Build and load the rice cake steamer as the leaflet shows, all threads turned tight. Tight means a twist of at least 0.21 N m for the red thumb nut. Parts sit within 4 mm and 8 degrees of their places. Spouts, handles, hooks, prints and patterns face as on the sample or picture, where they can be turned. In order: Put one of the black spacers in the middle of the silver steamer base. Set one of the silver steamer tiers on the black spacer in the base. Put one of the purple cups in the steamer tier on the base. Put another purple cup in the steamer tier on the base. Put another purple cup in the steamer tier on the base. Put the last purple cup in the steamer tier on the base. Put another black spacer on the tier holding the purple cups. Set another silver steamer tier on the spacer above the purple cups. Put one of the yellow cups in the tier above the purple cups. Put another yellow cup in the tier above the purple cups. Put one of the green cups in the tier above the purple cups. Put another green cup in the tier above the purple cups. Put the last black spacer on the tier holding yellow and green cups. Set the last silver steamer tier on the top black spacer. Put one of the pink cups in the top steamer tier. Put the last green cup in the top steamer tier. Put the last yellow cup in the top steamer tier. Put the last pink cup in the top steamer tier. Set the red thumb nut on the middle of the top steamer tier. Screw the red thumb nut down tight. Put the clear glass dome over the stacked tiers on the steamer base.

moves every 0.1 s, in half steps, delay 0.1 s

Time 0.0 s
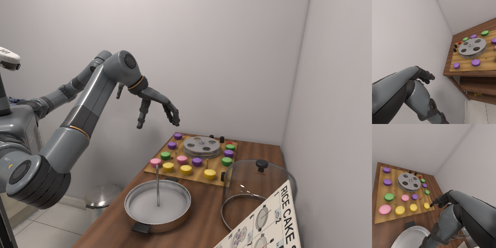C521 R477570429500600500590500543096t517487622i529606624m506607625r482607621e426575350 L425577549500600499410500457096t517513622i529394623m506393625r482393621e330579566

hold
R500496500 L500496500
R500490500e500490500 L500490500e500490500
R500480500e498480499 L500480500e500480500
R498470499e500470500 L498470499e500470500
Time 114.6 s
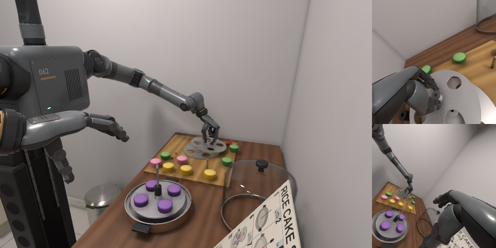C521 R455557350535587536560450562096t517487622i529606623m506607625r482607621e355577335 L533625511489598486402491515008t515471623i525437625m506455563r486457557e433553556

L497482500501500490500
L500490500
hold
L498498499501500498500t506483495
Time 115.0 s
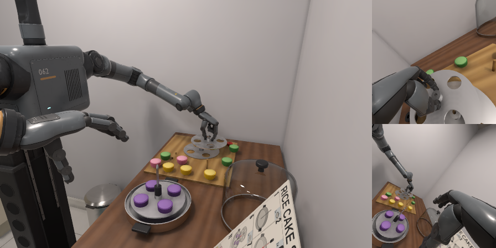C521 R455557350535587536560450562096t517487622i529606623m506607625r482607621e355577335 L533621511496599488401498515008t515471623i525437625m506455563r486457557e430552558

hold
hold
L500496500
hold
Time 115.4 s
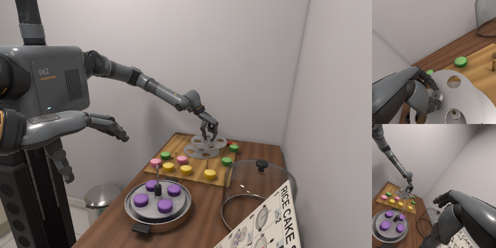C521 R455557350535587536560450562096t517487622i529606623m506607625r482607621e355577335 L532621511497599488401499515008t516471623i525437625m506455563r486457557e430552558

hold
L493486486500506500500
L484472470500510500500
L471464442500518500500
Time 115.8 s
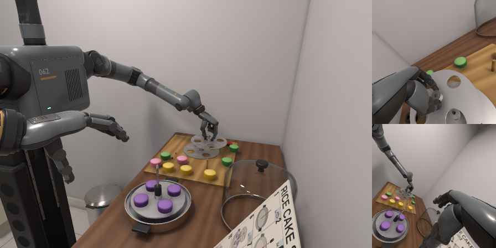C521 R455557350535587536560450562096t517487622i529606623m506607625r482607621e355577335 L532620510497599488401499517008t516471623i525437625m506455563r486457557e430551558

L459466419499526502500
L456466408499530502500
L454466407500530500500
L454466407500530500500
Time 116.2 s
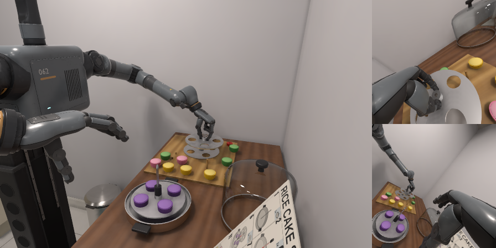C521 R455557350535587536560450562096t517487622i529606623m506607625r482607621e355577335 L523612491495599489407499536008t516471623i525437625m506455563r486457557e431548558

L454466407499530502500e519498490
L453466405499530502500e525498487
L453466405499530502500
L454466407500530500500
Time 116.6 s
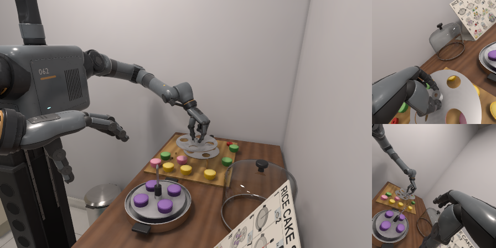C521 R455557350535587536560450563096t517487622i529606623m506607625r482607621e355577335 L512604471492599491418499557008t516471623i525437625m506455563r486457557e436549555

L456464408500528500500
L454466407499528502500
L454464407499530502500
L454466407500530500500
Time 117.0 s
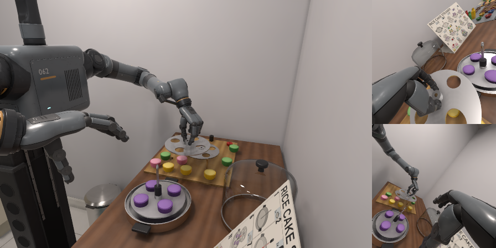C521 R455557350535587536560450562096t517487622i529606623m506607625r482607621e355577335 L502597450490599493432499574008t516471623i525437625m506455563r486457557e444552548

L454466407499530502500
L454464407499530502500
L454464407500530500500
L454466407500530500500
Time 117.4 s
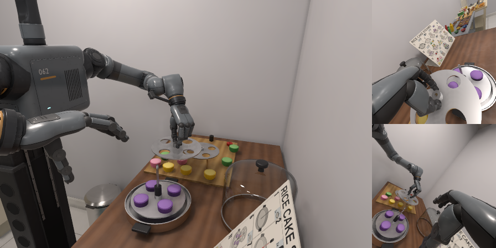C521 R455557350535587536560450562096t517487622i529606623m506607625r482607621e355577335 L492590430489599495451498587008t516471623i525437625m506455563r486457557e455555535

L454468407497528500500
L459480416497526500500
L466496430500522500500
L479518455500514500500
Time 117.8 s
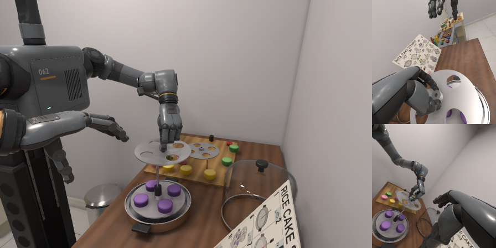C521 R455557350535587536560450562096t517487622i529606623m506607625r482607621e355577335 L482585410488599498471499596008t516471623i525437625m506455563r486457557e463556520

L489534479
L495530496499502502500
L499514502
L500504503
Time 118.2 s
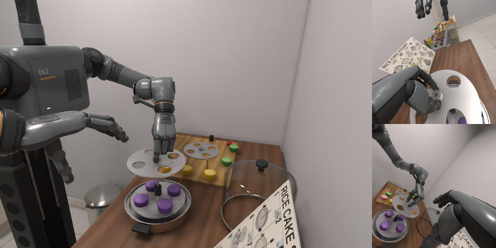C521 R455557350535587536560450562096t517487622i529606623m506607625r482607621e355577335 L479590406487599499475498597008t516471623i525437625m506455563r486457557e462559518

L500502500
hold
hold
hold
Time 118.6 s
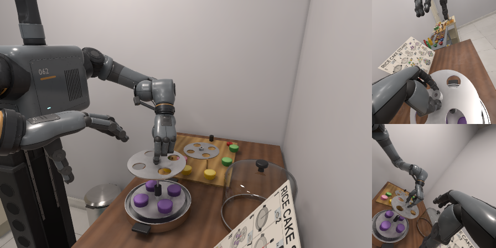C521 R455557350535587536560450562096t517487622i529606623m506607625r482607621e355577335 L480591406487599498475499597008t516471623i525437625m506455563r486457557e462559518

hold
L499502502498500499500
L499508502
L499510502498502499500
L500510503498502499500
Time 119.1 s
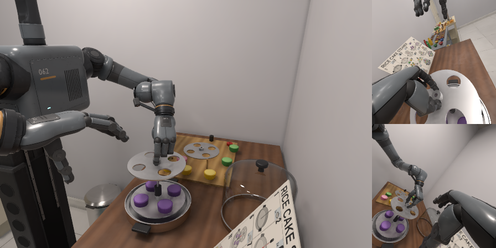C521 R455557350535587536560450562096t517487622i529606623m506607625r482607621e355577335 L479593406488599497476500597008t516471623i525437625m506455563r486457557e461560519

L500510503
L500510500
L498510499
L498506499
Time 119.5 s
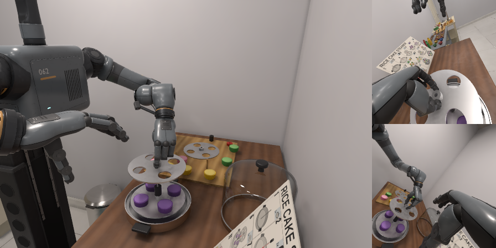C521 R455557350535587536560450562096t517487622i529606623m506607625r482607621e355577335 L480595406489599497476500597008t516471623i525437625m506455563r486457557e461561519

L500502500
hold
hold
hold
L499510502t502483495
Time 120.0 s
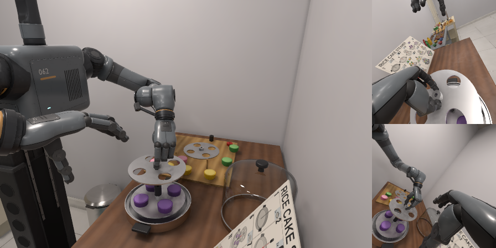C521 R455557350535587536560450562096t517487622i529606623m506607625r482607621e355577335 L480596406489599497476500597008t516471623i525437625m506455563r486457557e461561519

L499534502
L500556500
L500568500
L500562500
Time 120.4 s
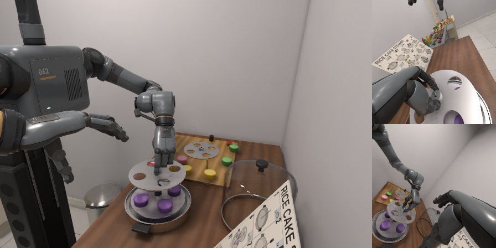C521 R455557350535587536560450562096t517487622i529606623m506607625r482607621e355577335 L479605406488599497476500597008t514470623i525437625m506455563r486457557e458566519

L500542500
L499522502
L499508502
L500502500
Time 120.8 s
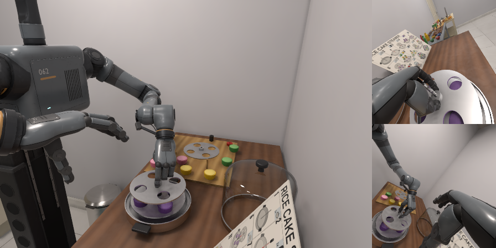C521 R455557350535587536560450562096t517487622i529606623m506607625r482607621e355577335 L479614406488599497476500597008t514470623i525437625m506455563r486457557e456568519

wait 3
L500500500t502492498i499509497
L500502500t500499500i500501500
Lt500501500i500499500
Lt500501500i500498500
L500502503t500502500i500498500
L500496503t500503500i500497500
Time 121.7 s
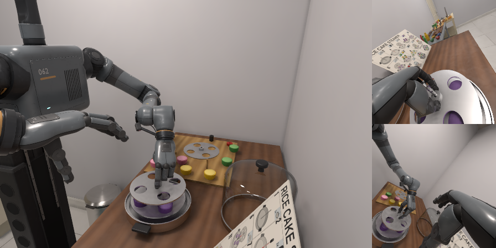C521 R455557350535587536560450562096t517487622i529606623m506607625r482607621e355577335 L479614406489599497476500597010t513472623i525435625m506455563r486457557e456568518

L503478503t502510500i501491500m500501504r500501504
L510454506t502514500i501486499m500500506r500502506
L525438517500496497500t502516500i501484500m500500506r500502507
L540434530500492497500t502510500i501490500m500500506r500501505
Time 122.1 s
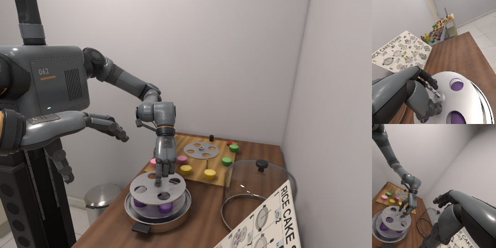C521 R455557350535586536560450562096t517487622i529606623m506607625r482607621e355577335 L481607407489599497476500597028t515484623i526423625m506456568r487459561e458565520

L558458549501488498500m500500505r500500504
L572488561501486496500m500500504
L575516566501484496500
L574532565501482496500
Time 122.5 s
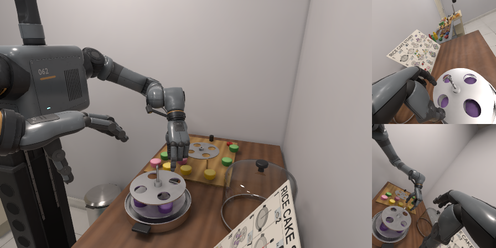C521 R455557350535586536560450562096t517487622i529606623m506607625r482607621e355577335 L495600418492600496467501594039t517491623i527416625m506456574r487459566e457560527

L571540565502482494500
L572540563502484494500
L571540562502484494500
L571540562502482494500
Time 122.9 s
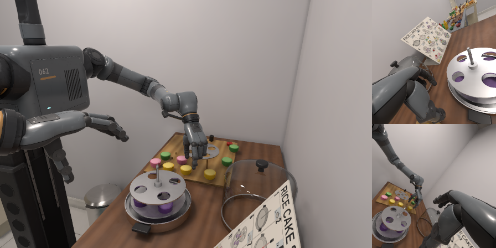C521 R455557350535586536560450562096t517487622i529606623m506607625r482607621e355577335 L509608431495600497456501590039t517491623i527416625m506456575r487459566e455560531

L571540562502482494500
L566536561502484494500
L553528546501488496500
L536520532503492497500
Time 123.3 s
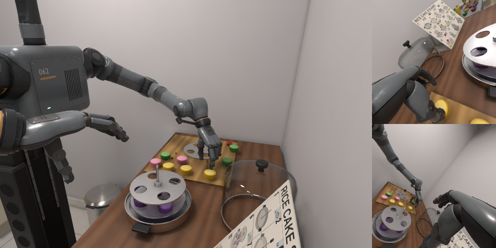C521 R455557350535587536560450562096t517487622i529606623m506607625r482607621e355577335 L526617445500600498444501583039t517491623i527416625m506456575r487459566e453561533

L520510517
L506502505501498498500
L500500500
hold
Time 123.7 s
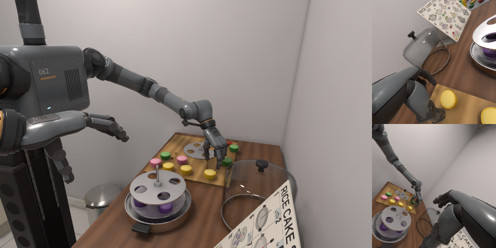C521 R455557350535587536560450562096t517487622i529606623m506607625r482607621e355577335 L530619448501600499441501581039t517491623i527416625m506456575r487459566e453561532

hold
L493514496
L487530494
L487542494
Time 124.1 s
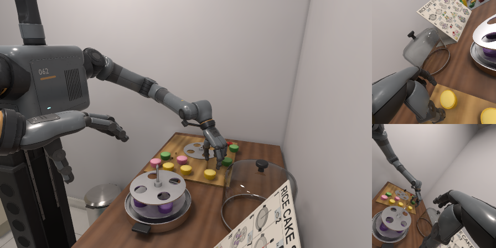C521 R455557350535587536560450562096t517487622i529606623m506607625r482607621e355577335 L529621448501600499441501581039t517491623i527416625m506456575r487459566e452563532

L491544495
L495534496e498508493
L500522500
L500512503
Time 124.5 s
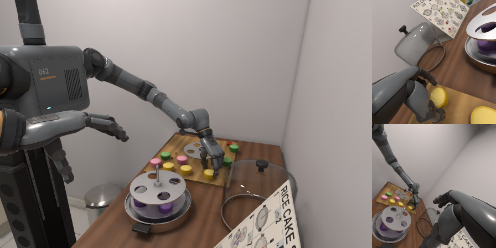C521 R455557350535587536560450562096t517487622i529606623m506607625r482607621e355577335 L528629447501600499441501581039t517491623i527416625m506456575r487459566e452565530

hold
L500500500
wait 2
Lt500497500i500503500
Lt500495500i499505500
Li499505500
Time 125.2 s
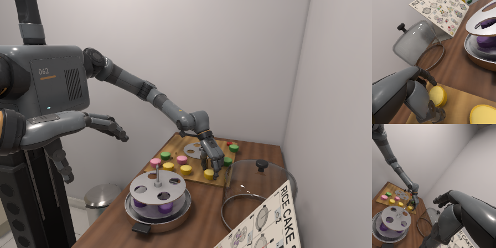C521 R455557350535587536560450562096t517487622i529606623m506607625r482607621e355577335 L528631447501600499441501581037t517490623i527418625m506456575r487459566e452566530

Lt500496500i499505500
Li499505500
Lt500497500i499505500
Lt500497500i500502500
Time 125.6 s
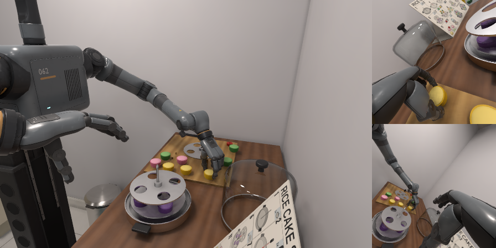C521 R455557350535587536560450562096t517487622i529606623m506607625r482607621e355577335 L528631447501600499441501581029t517486623i526424625m506456575r487459566e452566530

Li500503499
Lt501494500i500506499m500500498r500500498
Lt501490499i499510498m500500497r500500497
L498496499m500500497r500500497
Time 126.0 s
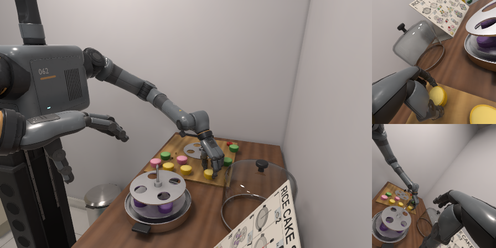C521 R455557350535587536560450562096t517487622i529606623m506607625r482607621e355577335 L528631447501600499441501581028t517485623i526425625m506456573r487459565e452566530

L497478497t501489499i499511499m500500497r500500497
L494458492m500500497r500500497
L477444475500498500500m500500497r500500497
L457440455500496500500m500500497r500500497
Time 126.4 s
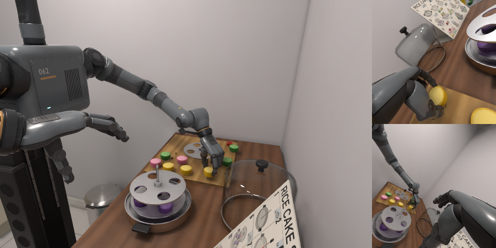C521 R455557350535587536560450562096t517487622i529606623m506607625r482607621e355577335 L527626446501600499441501581027t516484623i526426625m506456570r487459562e452564531

L445448441500496500500
L439458433500496500500m500500497r500499497
L436462430500496500500
L436462433500496500500t502489499m500500497
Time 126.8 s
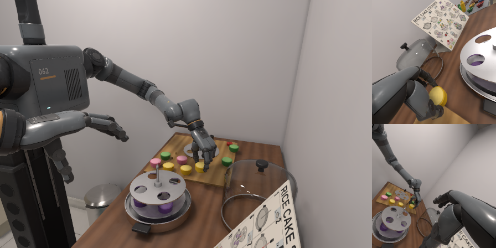C521 R455557350535587536560450562096t517487622i529606623m506607625r482607621e355577335 L516615434501600499439501579027t516484623i526426625m506456567r487459558e452565531

L435462432499496502500m500499498r500499499
L436462433499494502500
L442466439
L450474448500498500500e513506467
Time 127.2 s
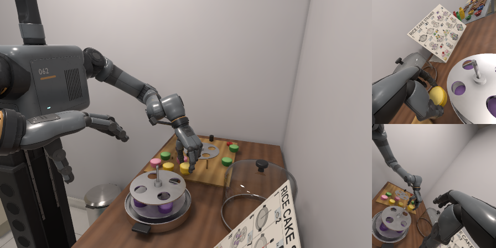C521 R455557350535587536560450562096t517487622i529606623m506607625r482607621e355577335 L500605418501600499435502576027t516484624i526426625m506455564r486458556e454570522

L465496464500498500500
L483514483
L492520493
L498516499
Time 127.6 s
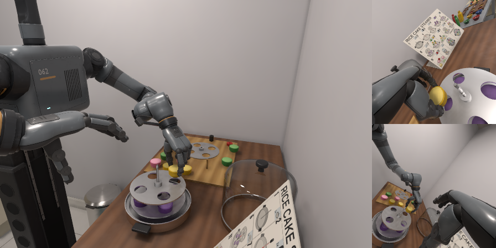C521 R455557350535587536560450562096t517487622i529606623m506607625r482607621e355577335 L493605412501600499435502576027t516484624i526426625m506455564r486458556e454571518

L500512500
L500508500
L500506500
hold
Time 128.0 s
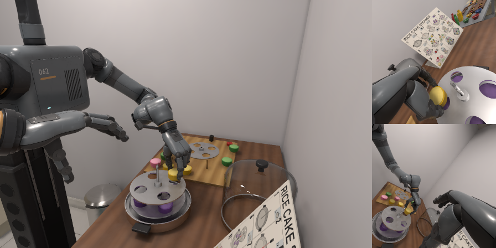C521 R455557350535587536560450562096t517487622i529606623m506607625r482607621e355577335 L493608411501600499435502576027t516484624i526426625m506455564r486458556e454572518

L499502502
L499502502
Lt503490499i499511498
hold
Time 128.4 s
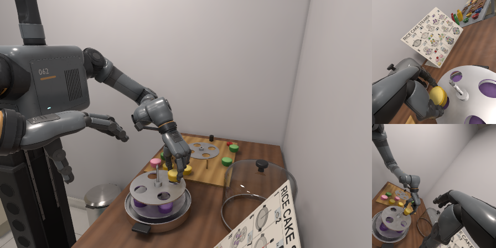C521 R455557350535587536560450562096t517487622i529606623m506607625r482607621e355577335 L493608411501600499435502576027t516484624i526426625m506455564r486458556e453572518

hold
L500502503
L498506506
L499512504
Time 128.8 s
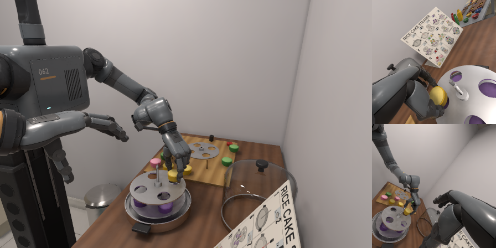C521 R455557350535587536560450562096t517487622i529606623m506607625r482607621e355577335 L493609412501600499435502576028t517484624i526426625m506455564r486458556e453573519

L499514502
L500512500
L500510500
L499504504
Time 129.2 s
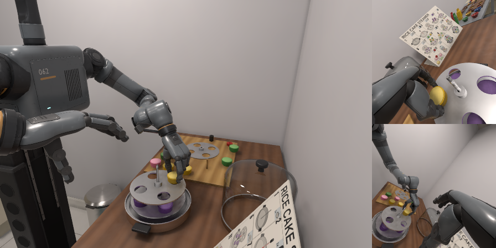C521 R455557350535587536560450562096t517487622i529606623m506607625r482607621e355577335 L493611412501600499435502576028t517484624i526426625m506455564r486458556e452573519

L498500506
L496498507
L498500506
L500498503
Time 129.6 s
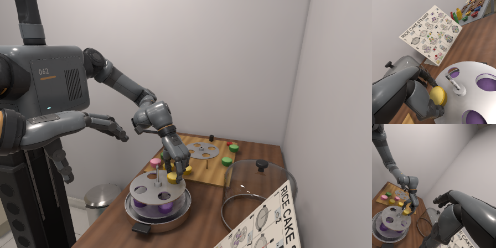C521 R455557350535587536560450562096t517487622i529606623m506607625r482607621e355577335 L492612413501600499435502576028t517484624i526426625m506455564r486458556e452573520

L500496500
L500492497
L498490499
L500492500
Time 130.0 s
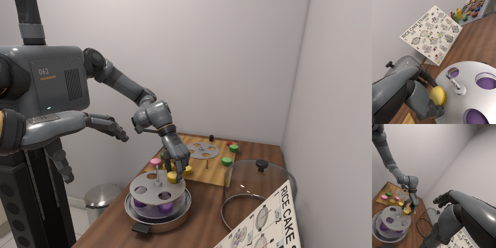C521 R455557350535587536560450562096t517487622i529606623m506607625r482607621e355577335 L493611413501600499435502576028t517484624i526426625m506455564r486458556e452573520

L500494500
hold
hold
L500500500
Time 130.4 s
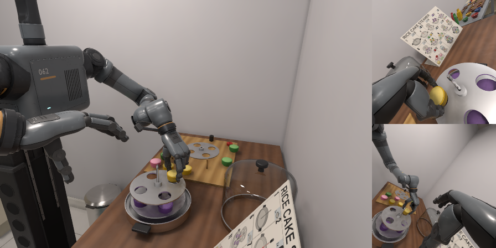C521 R455557350535587536560450562096t517487622i529606623m506607625r482607621e355577335 L492610413501600499435502576028t517484624i526426625m506455564r486458556e452573520

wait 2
L500502500
L502504501
L500508500
L500510500
L500508500
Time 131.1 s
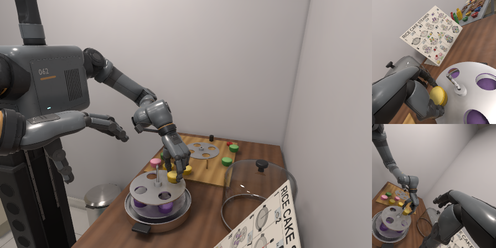C521 R455557350535587536560450562096t517487622i529606623m506607625r482607621e355577335 L493611413501600499435502576028t517484624i526426625m506455564r486458556e452573520

L500506500
L500504500t500489499
hold
hold
